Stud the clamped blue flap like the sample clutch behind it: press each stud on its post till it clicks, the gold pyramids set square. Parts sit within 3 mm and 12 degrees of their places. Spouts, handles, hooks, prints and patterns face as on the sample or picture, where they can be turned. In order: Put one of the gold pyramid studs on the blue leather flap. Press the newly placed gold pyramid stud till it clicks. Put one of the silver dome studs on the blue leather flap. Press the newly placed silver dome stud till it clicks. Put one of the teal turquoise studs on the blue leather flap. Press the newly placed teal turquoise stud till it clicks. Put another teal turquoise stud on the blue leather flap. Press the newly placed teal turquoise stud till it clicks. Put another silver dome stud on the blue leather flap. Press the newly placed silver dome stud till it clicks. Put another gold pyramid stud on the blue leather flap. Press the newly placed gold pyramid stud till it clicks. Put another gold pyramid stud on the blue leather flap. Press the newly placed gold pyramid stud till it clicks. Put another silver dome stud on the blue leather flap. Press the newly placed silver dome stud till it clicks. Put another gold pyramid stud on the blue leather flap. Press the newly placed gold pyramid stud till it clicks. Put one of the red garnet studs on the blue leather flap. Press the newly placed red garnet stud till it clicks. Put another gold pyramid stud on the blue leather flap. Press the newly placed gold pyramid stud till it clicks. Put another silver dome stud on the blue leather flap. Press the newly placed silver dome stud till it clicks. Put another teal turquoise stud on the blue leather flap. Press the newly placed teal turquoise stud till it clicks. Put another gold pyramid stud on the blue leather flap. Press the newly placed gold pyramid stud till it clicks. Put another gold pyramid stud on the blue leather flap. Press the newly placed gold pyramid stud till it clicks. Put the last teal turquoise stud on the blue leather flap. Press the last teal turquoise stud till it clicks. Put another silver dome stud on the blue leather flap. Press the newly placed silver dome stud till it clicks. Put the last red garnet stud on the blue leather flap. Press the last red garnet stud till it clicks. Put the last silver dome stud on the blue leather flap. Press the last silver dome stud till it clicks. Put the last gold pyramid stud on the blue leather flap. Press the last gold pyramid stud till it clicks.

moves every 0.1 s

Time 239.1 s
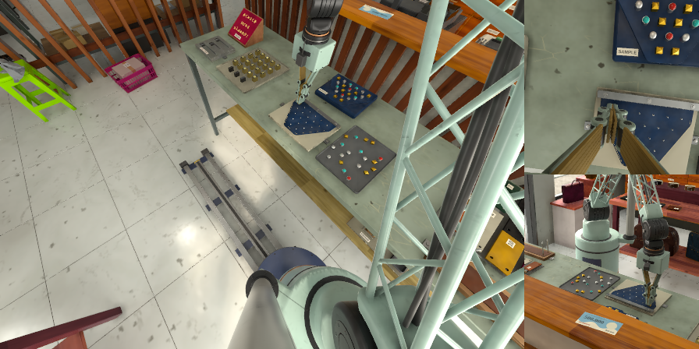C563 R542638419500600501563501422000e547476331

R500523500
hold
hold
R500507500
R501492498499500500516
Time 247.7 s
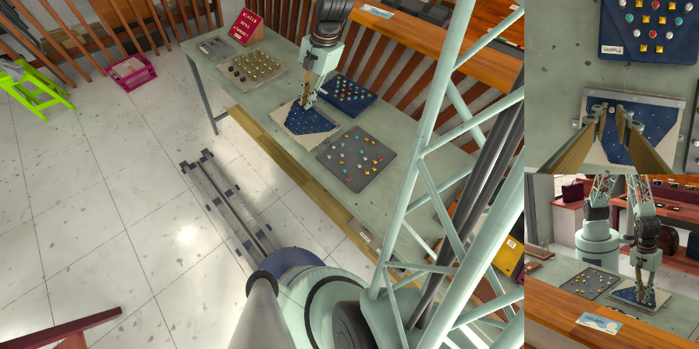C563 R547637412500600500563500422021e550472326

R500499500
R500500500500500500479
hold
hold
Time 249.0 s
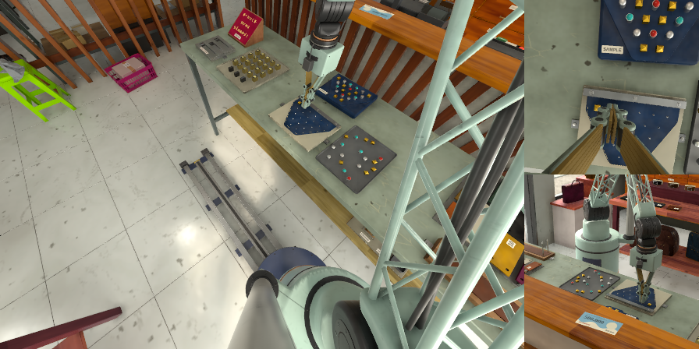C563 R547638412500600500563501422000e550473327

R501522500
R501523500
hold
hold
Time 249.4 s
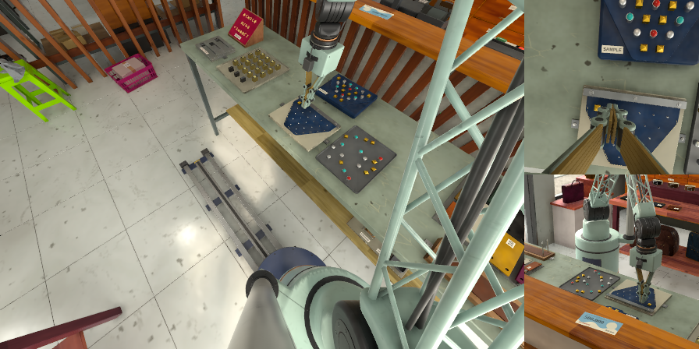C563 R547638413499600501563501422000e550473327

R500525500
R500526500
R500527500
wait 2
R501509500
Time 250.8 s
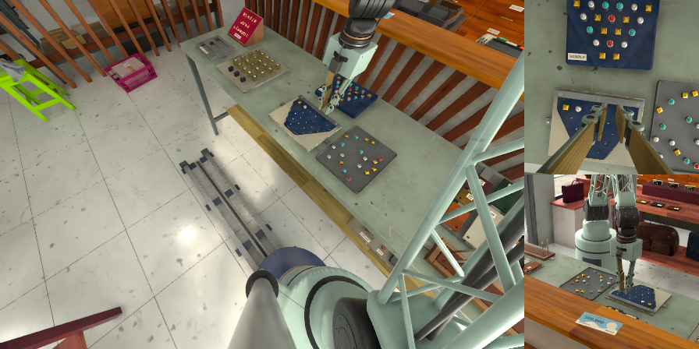C563 R567630396500600501563501423022e560462312

R541500466
R542501466
R541502466
R538504469
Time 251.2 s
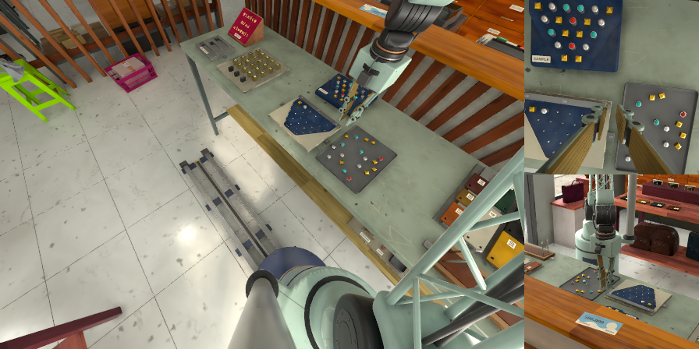C563 R586631381499600501563502423022e570458304

R532507472
R525511479
R518512485
R509511493
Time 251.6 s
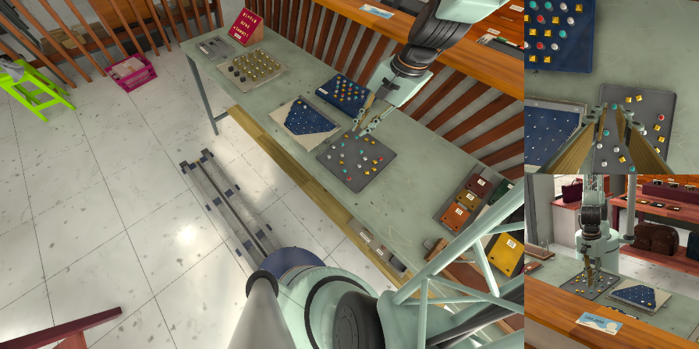C563 R597634372499600501563501423022e577457301

R502509498
R500506500
hold
hold
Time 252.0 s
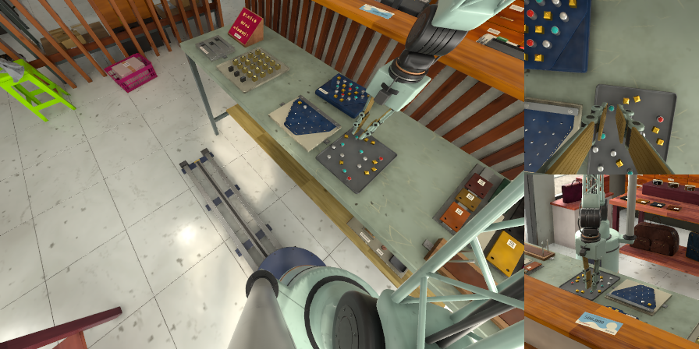C563 R598637371500600500563500423022e578458303

hold
R499505501
R499511501
R500512501
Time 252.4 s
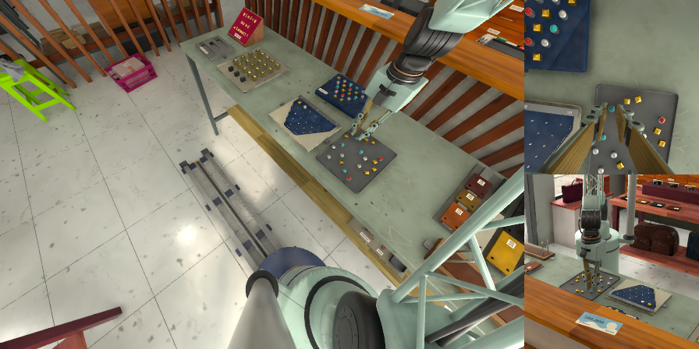C563 R598639371500600500563500423022e578459305

R500508500
R500505499
R500504499
hold
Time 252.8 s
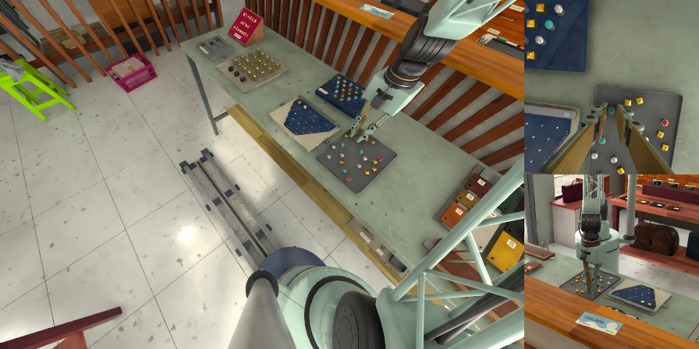C563 R598642371500600500563500423022e578461307

hold
R500500500500500500478
hold
hold
hold
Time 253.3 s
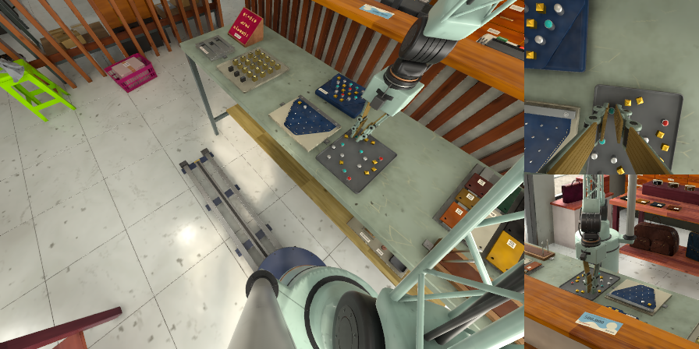C563 R598642371500600500563500423015e578461307

hold
hold
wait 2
R500490500
R499481501
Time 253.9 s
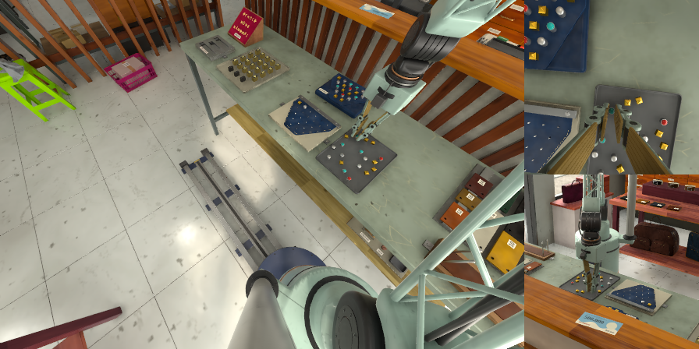C563 R598639371500600500563500423014e578460306

R493476505
R485479512
R476482519
R470488524
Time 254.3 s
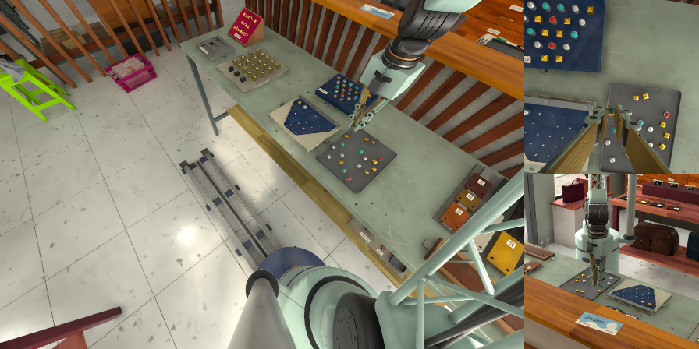C563 R590631377501600500563499422014e573457302

R465494528
R463498529
R463500529
R463500529
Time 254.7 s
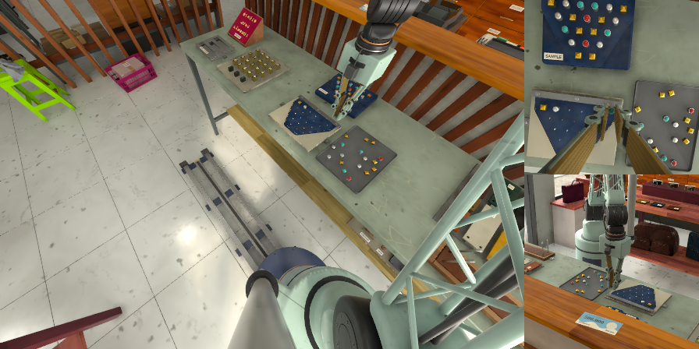C563 R574629390501600499563498423014e564460308

R463501529
R463504529
R467505526
R471507522
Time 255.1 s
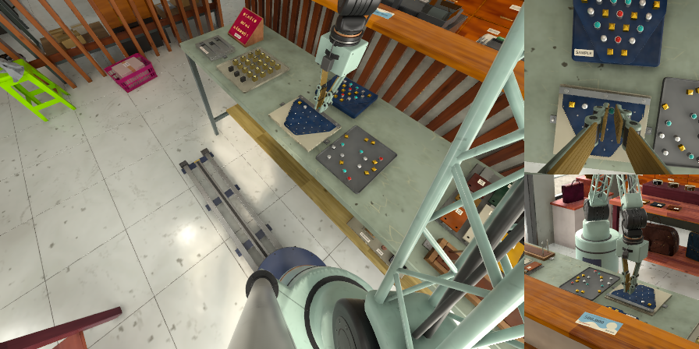C563 R560630400501600498563498423014e556464316

R478509518
R485510513
R493511507
R498510502
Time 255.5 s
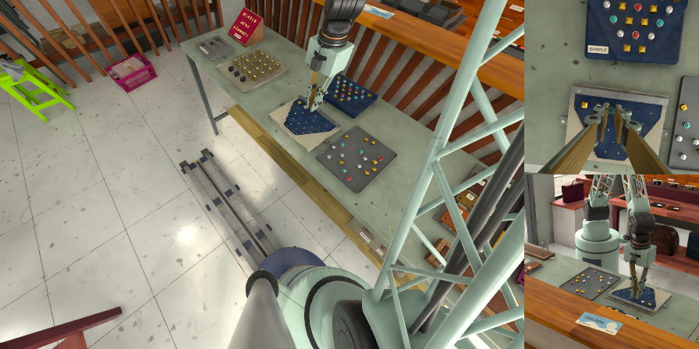C563 R553635406500600499563499423014e552468321

R500506499
hold
hold
hold
R500503501
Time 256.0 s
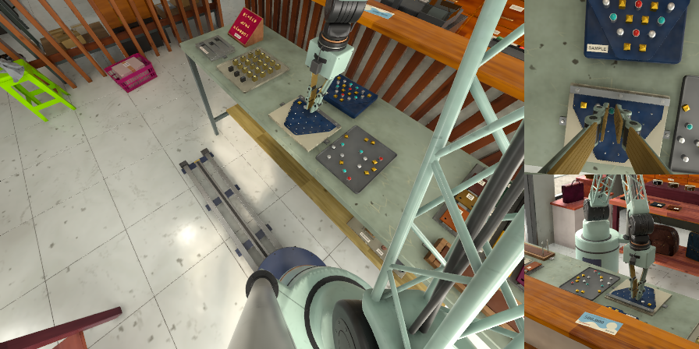C563 R553636405500600500563500423014e553469322

R501505501
R501506501
R500505500
R499506500
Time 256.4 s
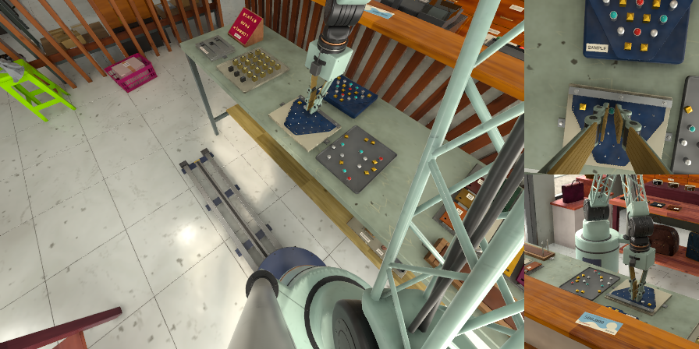C563 R553638406500600500563500423014e553470323

R500505499
R500503500
hold
hold
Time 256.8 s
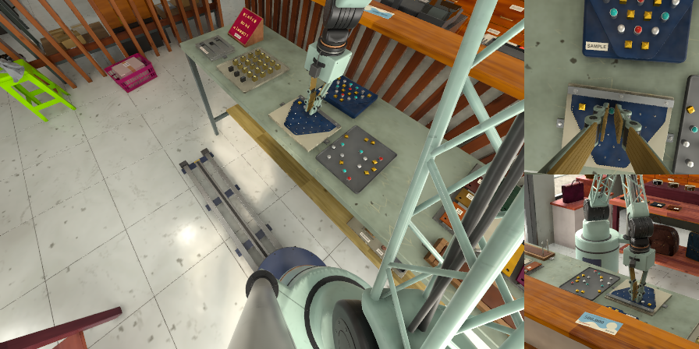C563 R553639406500600500563500423014e553470324

hold
R501501500500500500510
R501501500500500500507
hold
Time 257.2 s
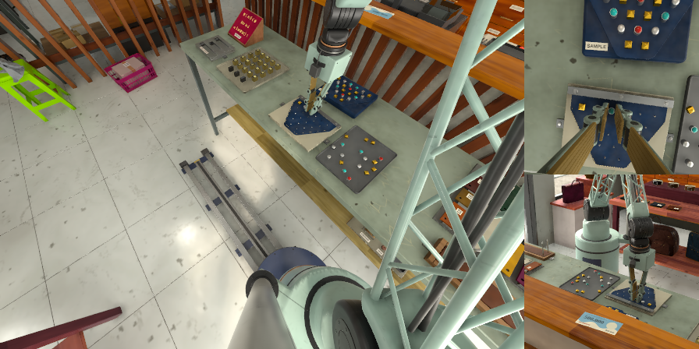C563 R553640406500600500563500423021e553470324

hold
R500497500
R500491500
R499489500
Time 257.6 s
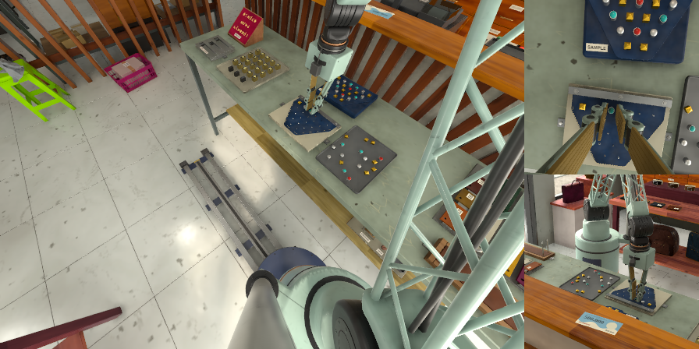C563 R553637406500600500563500423021e553470323

hold
R500499501
R501500501500500500479
hold
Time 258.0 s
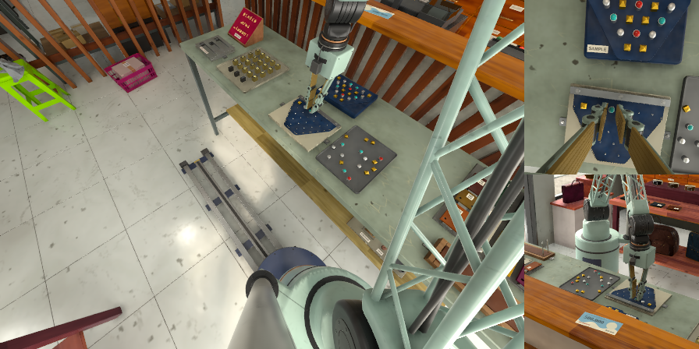C563 R553636406500600500563500423021e553469322

hold
hold
hold
hold
hold
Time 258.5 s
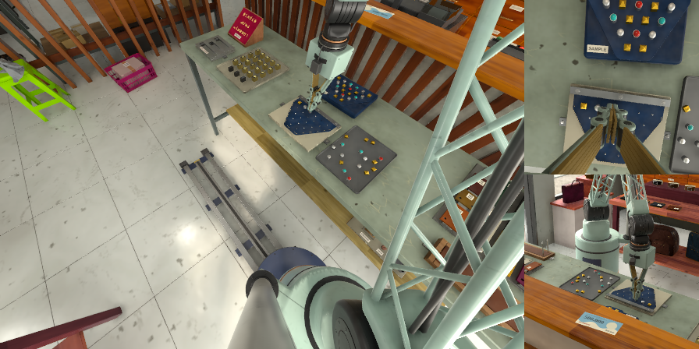C563 R553636406500600500563500423000e553469322

R499504500
R499508500
R500511500
R501513499
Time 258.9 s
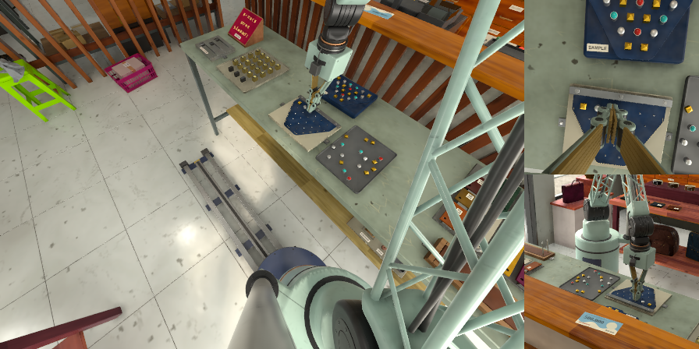C563 R553638406500600500563500423000e553470323

R500517500
R500521500
R500522500
hold
hold
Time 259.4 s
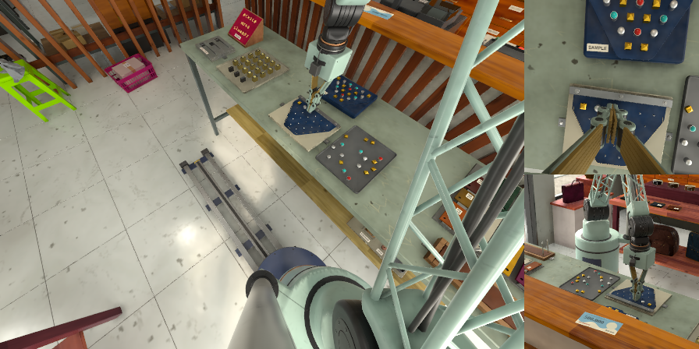C563 R553638406500600500563500423000e553470324

R501506499
R501492499499501500516
R504484493500505500500
R508481488500510500500
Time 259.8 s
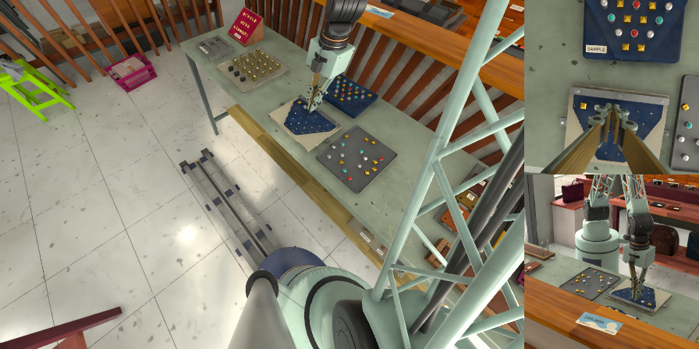C563 R553636405500600500562500422004e553468320

R513486480500515500500
R517491474500518500500
R520494470500519499500
R520497469499518500500
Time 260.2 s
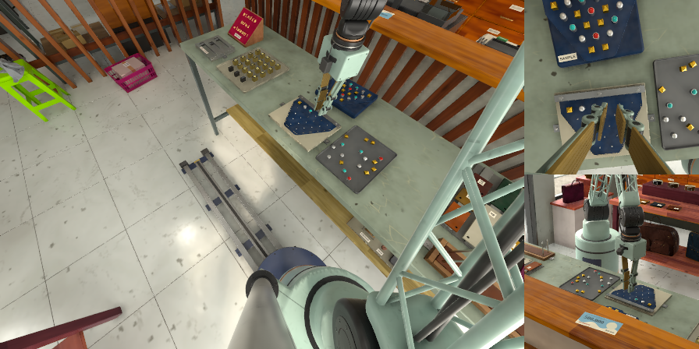C563 R560630394500600501539501408022e557461311

R520500469499518500500
R521500468499518499500
R520500469499518499500
R520500469498519500500
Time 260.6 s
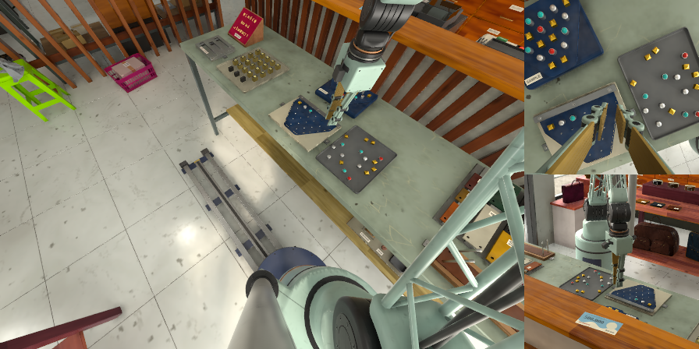C563 R570630381500600502512502401022e561456303

R521501469498519500500
R520502469498518499500
R518505472499518499500
R516507476499518499500
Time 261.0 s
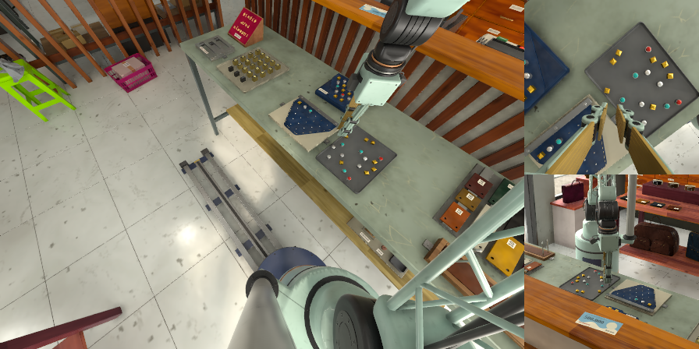C563 R578631367499600501483501401022e566453296

R513510481499516499500
R508512487498512499500
R504511493499507499500
R501509498
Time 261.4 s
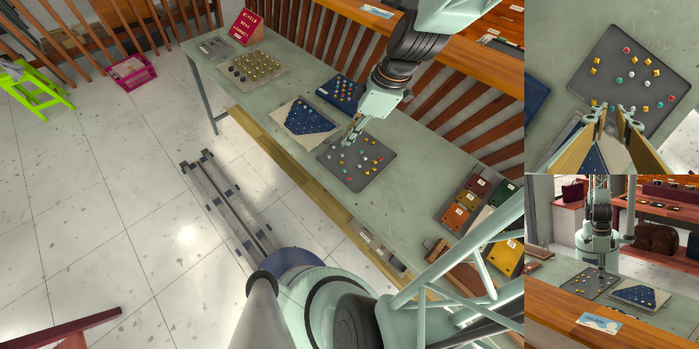C563 R582636361500600501465501406022e569453297

R500505500499500500500
hold
hold
hold
